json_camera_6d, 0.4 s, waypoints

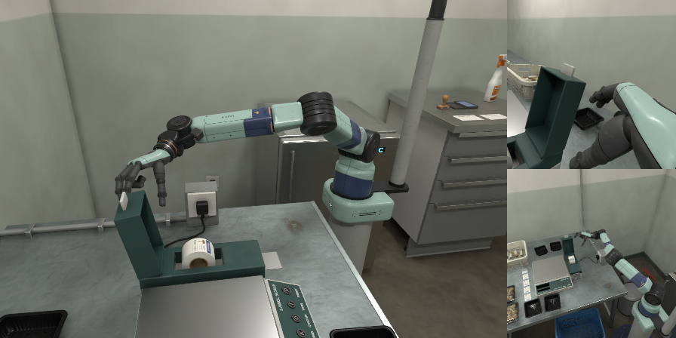R -264 71 851, 0 96 -26, -65 -20 -73, 89, tips 15 -5 125, 24 99 125, 6 99 125, -10 40 66, -21 39 60. Camera 1469, 2 -89 -45
{"arm": {"position": [-0.264, 0.071, 0.851], "rotation": [0.760, -0.172, -0.626, -0.649, -0.200, -0.734], "gripper": 0.089, "thumb": [0.015, -0.005, 0.125], "index": [0.024, 0.099, 0.125], "middle": [0.006, 0.099, 0.125], "ring": [-0.010, 0.040, 0.066], "little": [-0.021, 0.039, 0.060]}}

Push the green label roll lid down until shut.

{"arm": {"position": [-0.282, 0.107, 0.795], "rotation": [0.859, -0.109, -0.501, -0.512, -0.237, -0.826], "gripper": 0.089, "thumb": [0.015, -0.005, 0.125], "index": [0.024, 0.099, 0.125], "middle": [0.006, 0.099, 0.125], "ring": [-0.010, 0.040, 0.066], "little": [-0.021, 0.039, 0.060]}}
